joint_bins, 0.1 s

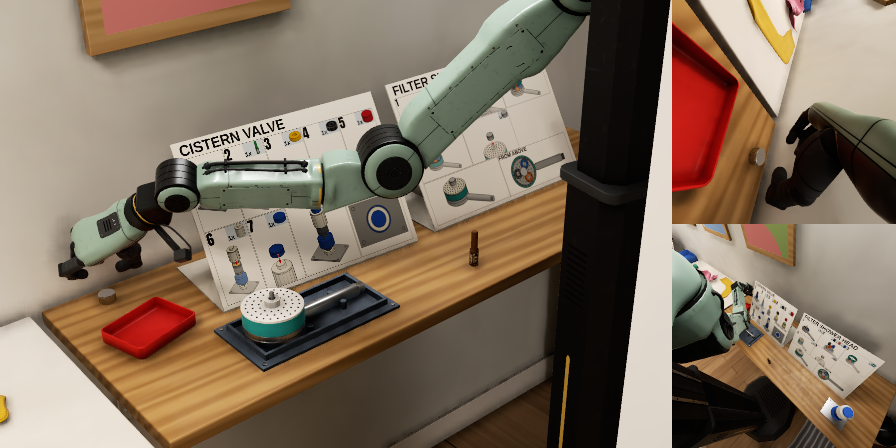R joints -69 40 55 -24 -47 -20, 435 709 60, 60 -3 -80, 8 100 3, 28, tips 22 23 129, 22 89 131, 8 53 89, -13 48 80. Torso joints 658. Base. Camera -1078 979 908, 80 -38 -46, -45 -89 -4

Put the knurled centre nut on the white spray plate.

128 129 123 126 132 131 63 128 128 128 128 128 128 128 128 128 128 128 128 128 128 128 128
